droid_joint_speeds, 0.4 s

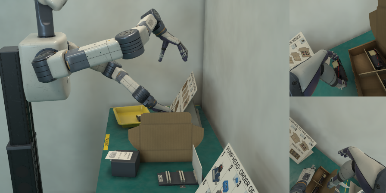R joints 105 13 -85 81 -111 87 -112, 625 23 472, 0 0 -100, 100 0 0, 96, tips 15 -12 123, 21 106 124, 4 106 125, -13 107 122, -28 104 102. L joints 60 25 -89 91 17 -68 92, 607 50 110, 14 -9 -99, -98 -14 -13, 85, tips 15 2 125, 24 -98 125, 6 -99 125, -10 -42 56, -22 -42 51. Torso joints 815. Base. Camera 267 -1666 846, 12 94 -31, 99 -14 -2

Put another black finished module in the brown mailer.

[0.00, 0.00, 0.00, 0.00, 0.00, 0.00, 0.00, 0.00, 0.000, 0.000, 0.000, 0.000, 0.000, 0.000, 0.000, 0.000, 0.000, 0.000, 0.000, 0.000, 0.000, 0.000, 0.000, -0.05, -0.36, -0.14, -0.41, -0.69, 0.54, 0.07, 0.27, 0.000, 0.000, 0.000, 0.000, 0.000, 0.000, 0.000, 0.000, 0.000, 0.000, 0.000, 0.000, 0.000, 0.000, 0.000, 0.003, 0.000, 0.000, 0.000]
